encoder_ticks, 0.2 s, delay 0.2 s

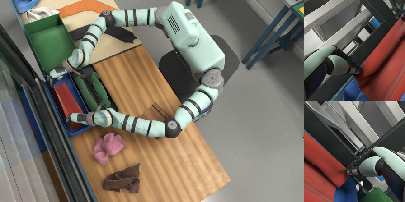R joints 99 52 -63 75 45 -59 80, 827 -174 873, 52 0 -85, 85 0 52, 0, tips 15 38 105, 19 44 106, 5 36 104. L joints 104 45 -73 67 52 -26 57, 822 45 864, 49 -30 -82, -74 34 -58, 0, tips 12 -40 104, 18 -39 104, 3 -41 107. Torso joints 72. Base. Camera 741 506 1938, -27 -31 -91, -87 49 8
3172,2645,1326,2906,2555,1376,2962,0,15,38,105,19,44,106,5,36,104,3230,2560,1216,2808,2638,1752,2699,0,12,-40,104,18,-39,104,3,-41,107,72,0,0,2048

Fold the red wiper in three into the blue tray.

3166,2668,1310,2959,2571,1344,3002,0,15,63,94,15,25,97,4,31,101,3213,2577,1235,2865,2615,1695,2746,0,15,-62,95,15,-25,98,4,-31,101,72,0,0,2048
